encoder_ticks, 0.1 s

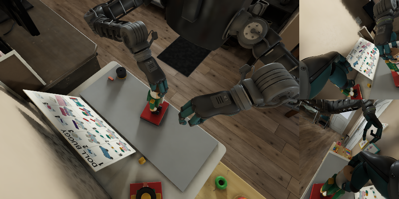R joints 70 24 -62 115 74 -69 8, 418 95 234, 5 15 -99, 25 96 16, 46, tips 15 14 124, 23 75 125, 6 74 125, -10 44 56. L joints 44 75 -15 124 91 -66 0, 487 276 340, 29 -12 -95, -71 63 -30, 27, tips 15 -26 124, 24 -68 126, 6 -68 125, -10 -40 66. Torso joints 303. Base. Camera 716 308 817, -36 -31 -88, -67 74 2
2848,2321,1342,3354,2885,1262,2144,46,15,14,124,23,75,125,6,74,125,-10,44,56,2545,2903,1881,3454,3084,1292,2048,27,15,-26,124,24,-68,126,6,-68,125,-10,-40,66,303,0,0,2048

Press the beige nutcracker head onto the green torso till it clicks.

2835,2326,1333,3357,2876,1269,2142,31,19,60,108,21,51,119,6,52,117,-10,44,56,2546,2905,1882,3455,3086,1291,2049,28,15,-26,124,24,-68,126,6,-68,125,-10,-40,66,302,0,0,2048
